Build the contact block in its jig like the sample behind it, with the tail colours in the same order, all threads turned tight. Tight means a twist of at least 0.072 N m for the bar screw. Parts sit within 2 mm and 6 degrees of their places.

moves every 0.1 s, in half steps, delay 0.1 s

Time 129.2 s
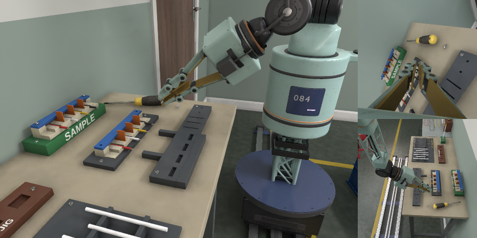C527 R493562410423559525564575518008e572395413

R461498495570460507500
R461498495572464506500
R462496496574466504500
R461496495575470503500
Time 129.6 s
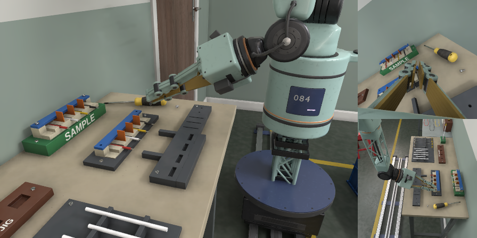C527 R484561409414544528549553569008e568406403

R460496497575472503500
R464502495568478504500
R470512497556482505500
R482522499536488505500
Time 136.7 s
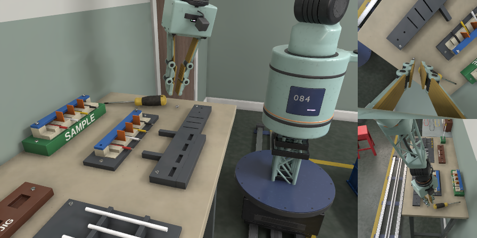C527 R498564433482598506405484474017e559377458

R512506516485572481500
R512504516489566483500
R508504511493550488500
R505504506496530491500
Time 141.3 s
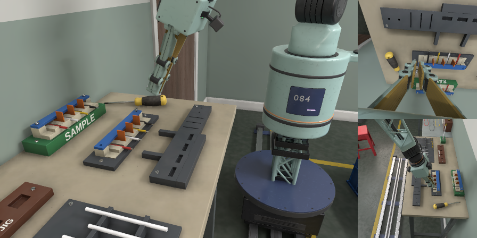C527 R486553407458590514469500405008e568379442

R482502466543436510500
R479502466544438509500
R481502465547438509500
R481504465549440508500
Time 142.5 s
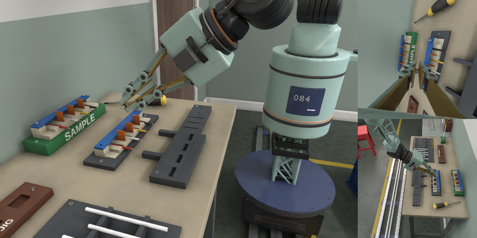C527 R473555385425562524561578491008e568399411

R481504465567460502500
R480504467567462502500
R479508466570464502500
R480510467571466501500
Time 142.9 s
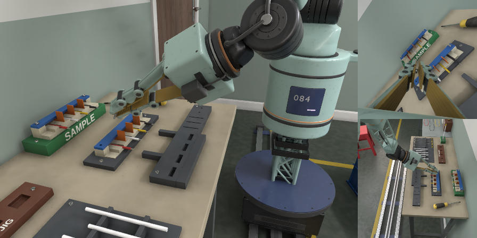C527 R469556377417549527556569546008e567410400

R479512466571468501500
R479512469571470501500
R479516466571474501500
R483522471561480501500
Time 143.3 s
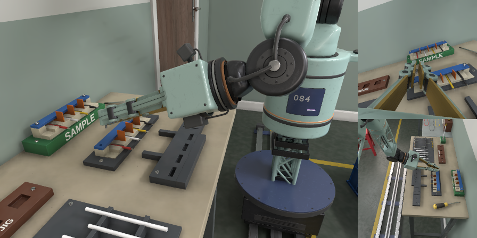C527 R464558370411535529541532585008e566422390

R487528480547486502500
R493528490527490502500
R498526497
R501516502
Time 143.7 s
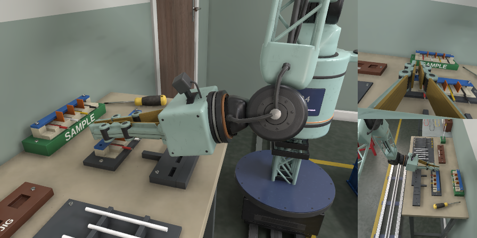C527 R461563365408524530531500595008e563435383

hold
R500500500
hold
hold
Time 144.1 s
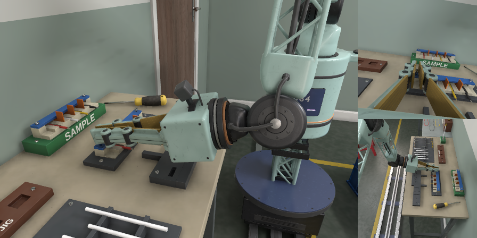C527 R461565365407524529530500595008e563437382

R498502501
R498502501499500498500
R498504501
R500504500
R500506500
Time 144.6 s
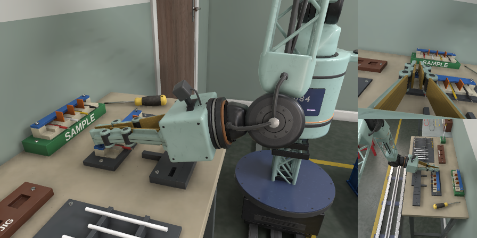C527 R461565366408524529530500595008e563437382

R500506500
R500506500
R500508500
R501506502
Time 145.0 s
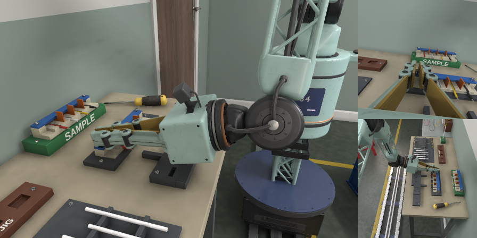C527 R461567366408525529530500595008e562438382

R500506500
hold
hold
hold
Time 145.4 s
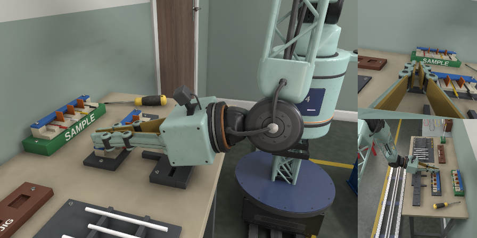C527 R461568366408524529530500595008e562438381

hold
R502502499500500500509
hold
hold
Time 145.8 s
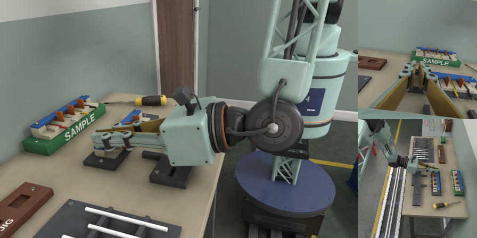C527 R461568366408524530530500595008e562439381

R500502500
hold
hold
R503490500
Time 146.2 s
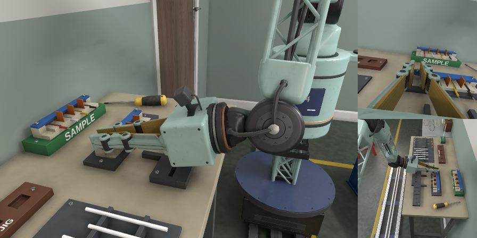C527 R461568365408524529530500595017e562439381

R510470497
R513460498503498490500
R510468497505496474500
R501480502507494457500
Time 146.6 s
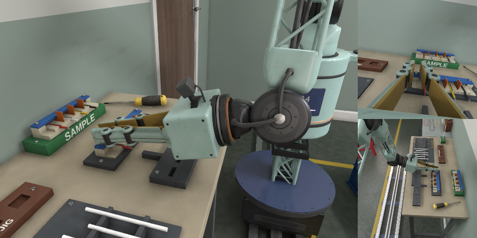C527 R463563365408526529530499596017e565433383

R497490502509490446500
R496496501508486441500
R496500501505484444500
R494500499503484448500
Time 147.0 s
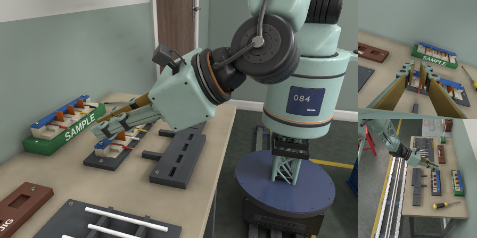C527 R463561366419553526520483596017e564416397

R491500502502484453500
R493502500500484457500
R493502500499484458500
R494502502498484461500
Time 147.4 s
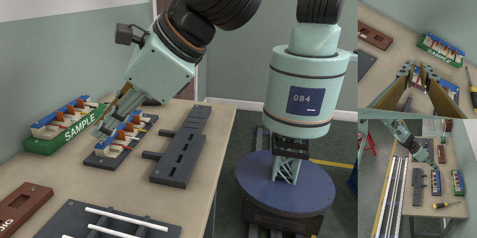C527 R462561366438576520503476597017e560406409

R492502503497484462500
R494504502496484465500
R492506503496484465500
R492506503495482464500
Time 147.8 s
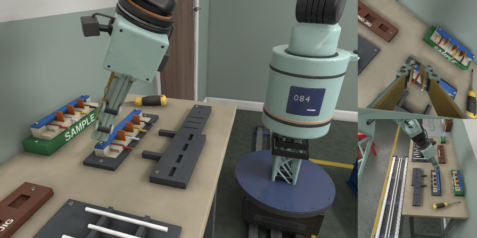C527 R461561366458589514486478596017e553404417

R491506502494482462500
R491506502491480462500
R492508503491480462500
R492508503491482464500
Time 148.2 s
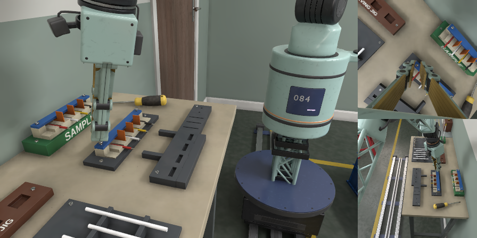C527 R459562366480598507468487594017e544406423

R496506501491484472500
R498504501492490483500
R500502500496496491500
R500502500498500497500
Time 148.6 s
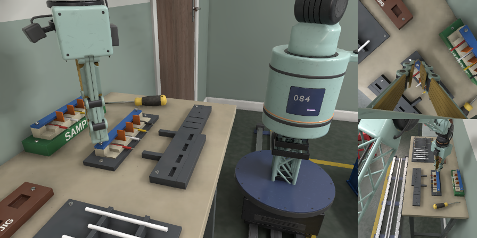C527 R458563367499600501456499590017e535411427

hold
hold
R501508502500500500497
R501516502
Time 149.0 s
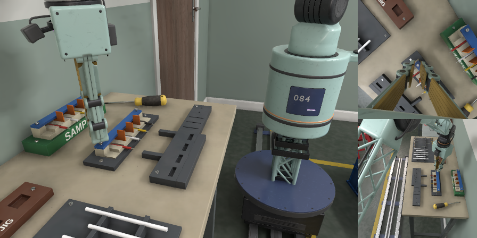C527 R458563367500600500456500590017e534412428

R501518502
R501516502
hold
R498504501
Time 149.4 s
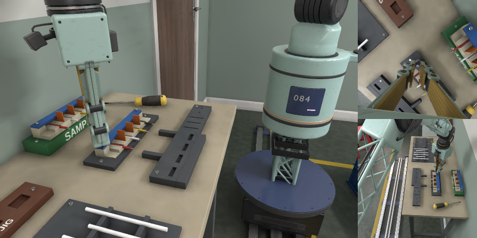C527 R458566367500600500456500590014e533413427

hold
R500500500
R502500499500502500494
R500500500500506500500
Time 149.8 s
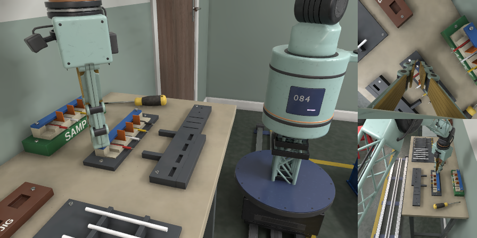C527 R458567367500600500456500590014e533413427

R500500500500516500500
R500500500500542500500
R500500500500568500497
R500500500500582500500
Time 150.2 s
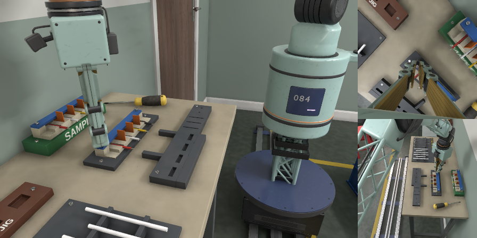C527 R458567367500600500470500596008e533413427

R500500500500584500500
R500500500500584500500
R500500500500582500500
R500500500500582500500
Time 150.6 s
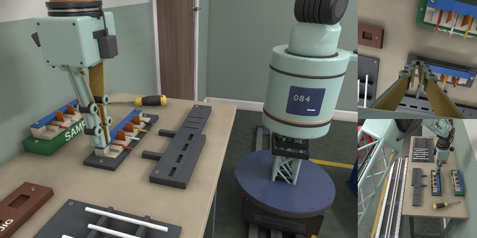C527 R458567367500600500530500595008e533413427

R500500500502584499500
R500500500502584499500
R499500498500584500500
R502500499498584501500
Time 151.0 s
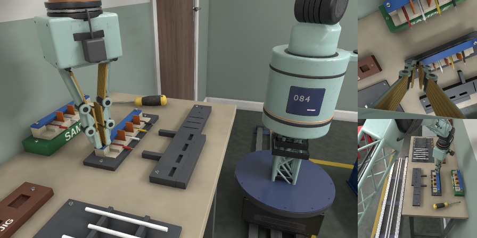C527 R458567367500600500580499560008e533414427

R500500500500582500500
R500500500500582500500
R500500500500584500500
R500500500500584500500
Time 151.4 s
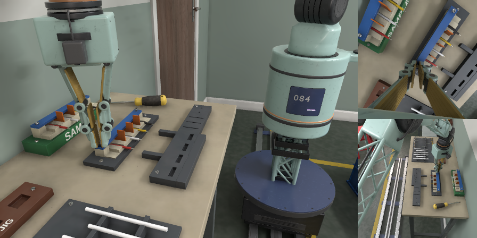C527 R458567367500600500600500503008e533413427

R500500500500584500500
R500500500500582500500
R500500500500582500500
R500500500500584500500
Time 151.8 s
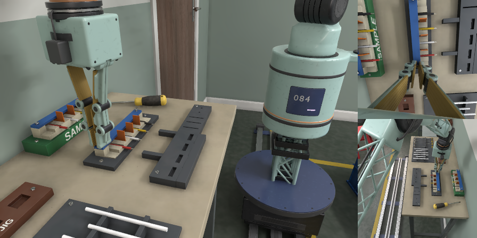C527 R458567367500600500583500445008e533413427

R500500500500584500500
R500500500500584500500
R500500500500582500500
R500500500500582500500
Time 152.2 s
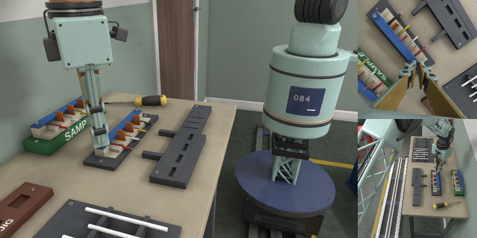C527 R458567367500600500536500407008e533413427

R500500500500584500500
R500500500500584500500
R500500500500584500500
R500500500500582500500
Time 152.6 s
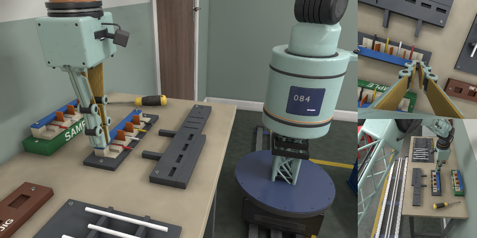C527 R458567367500600500475500403008e533413427

R500500500500582500500
R500500500500584500500
R500500500500584500500
R500500500500584500500
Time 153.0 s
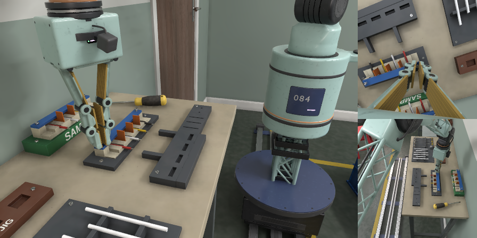C527 R458567367500600500424500435008e533413427

R500500500500584500500
R500500500500582500500
R500500500500582500500
R500500500500584500500
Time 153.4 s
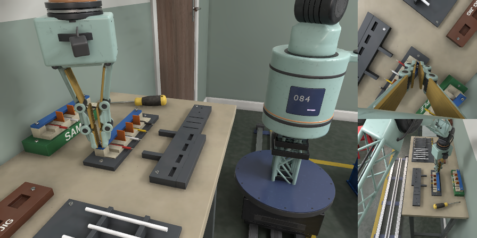C527 R458567367500600500400500491008e533414427

R500500500500584500500
R500500500500582500500
R500500500500564500500
R500500500500532500500
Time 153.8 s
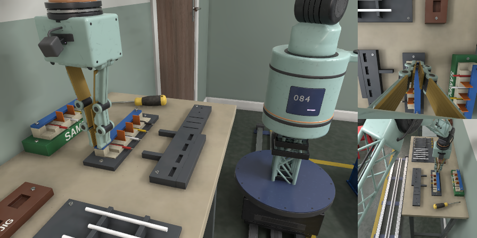C527 R458567367500600500413500550008e533414427

R500500500500508500500
hold
hold
hold
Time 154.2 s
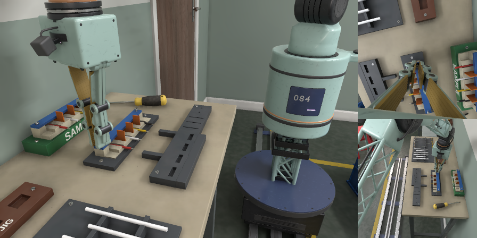C527 R458567367500600500422500562008e533414427

R500500500500494500506
R500500500500484500500
R500500500500458500500
R500500500500432500500
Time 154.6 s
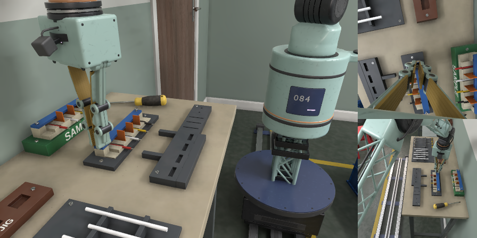C527 R458567367500600500418500558008e533414427

R502500499500418500500
R500500500500416500500
R500498500500416500500
R500500500500416500500
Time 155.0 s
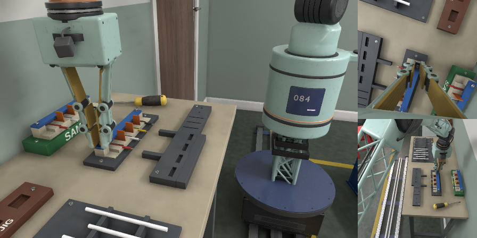C527 R458567367500600500400500506014e533414427

R500500500500416500500
R500500500500418500500
R501500502500418500500
R500500500500416500500
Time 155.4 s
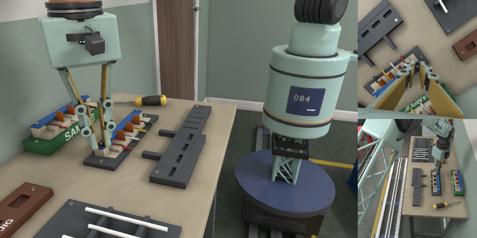C527 R458567367500600500415500447014e533413427

R500500500500416500500
R500500500500418500500
R500500500500418500500
R500500500500416500500
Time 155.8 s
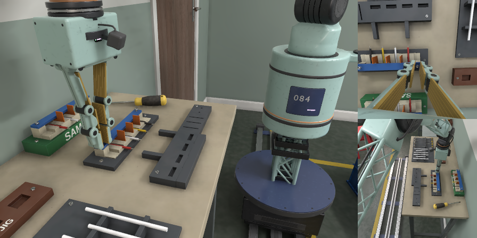C527 R458567367500600500461500408014e533413427

R500500500500416500500
R500500500500416500500
R500500500500416500500
R500500500500418500500
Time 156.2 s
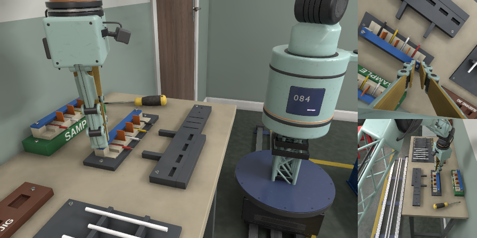C527 R458567367500600500522500402014e533413427

R500500500500418500500
R500500500500416500500
R500500500500416500500
R500500500500416500500
